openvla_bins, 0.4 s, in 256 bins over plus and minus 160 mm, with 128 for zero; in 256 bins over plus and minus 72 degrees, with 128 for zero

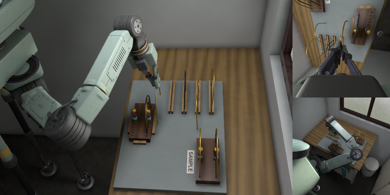R 30 -56 1287, 34 65 68, -94 17 31, 2. Base. Camera 1126, -10 -67 -74

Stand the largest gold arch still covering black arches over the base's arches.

105 151 124 128 129 129 0 128 128 128
